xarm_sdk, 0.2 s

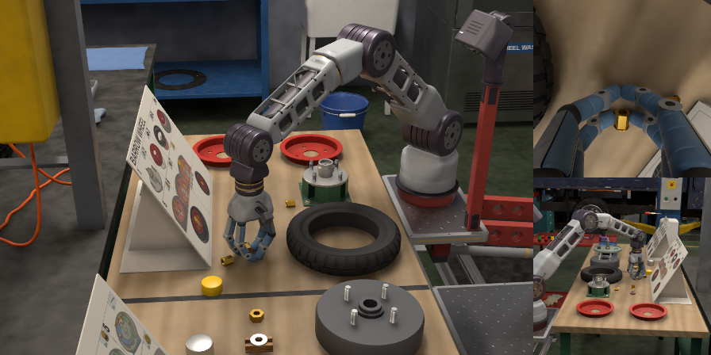R 828 441 15, 0 1 -100, 90 43 0, 0, tips 18 -8 146, 18 5 146, -18 16 146, -18 -16 146. Base. Camera 869 1739 866, -5 -89 -46, -100 6 -1
arm.set_servo_cartesian([827.6, 441.3, 14.5, 179.9, -0.4, 115.6])
arm.set_gripper_position(0)
arm.move_thumb(18.4, -8.0, 146.2)
arm.move_index(18.4, 4.9, 146.3)
arm.move_middle(-18.4, 15.8, 146.2)
arm.move_ring(-18.4, -16.4, 146.2)
base.move(0.0, 0.0, 0.0)

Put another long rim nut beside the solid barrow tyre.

arm.set_servo_cartesian([827.9, 440.4, 25.5, 180.0, -0.5, 115.6])
arm.move_thumb(18.4, -5.8, 145.3)
arm.move_index(18.4, 0.9, 144.4)
arm.move_middle(-18.4, 11.6, 144.3)
arm.move_ring(-18.4, -12.3, 145.2)
base.move(0.0, 0.1, 0.0)
